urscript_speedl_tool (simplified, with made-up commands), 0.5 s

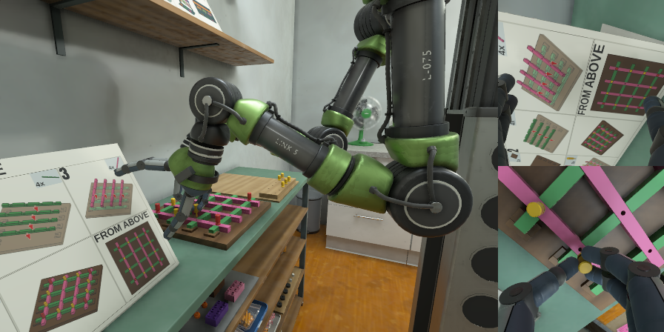R -151 256 688, 8 100 5, 87 -10 49, 2, tips 0 -10 145, 12 9 146, -12 10 147. L -194 170 476, -81 56 17, 55 83 -12, 126, tips 0 75 145, 12 -74 147, -12 -74 147. Base. Camera 336, 0 21 98, 100 0 0

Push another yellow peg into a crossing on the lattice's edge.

right: speedl(in_tool([0.001, 0.000, 0.005, 0.03, -0.03, 0.00]), a=5)
right: rq_move(255)
right: set_thumb([0.000, 0.000, 0.000])
right: set_index([0.000, 0.000, 0.000])
right: set_middle([0.000, 0.000, 0.000])
left: speedl(in_tool([0.000, 0.000, 0.000, 0.00, 0.00, 0.00]), a=5)
left: rq_move(0)
left: set_thumb([0.000, 0.000, 0.000])
left: set_index([0.000, 0.000, 0.000])
left: set_middle([0.000, 0.000, 0.000])
set_base([0.000, 0.000, 0.000])
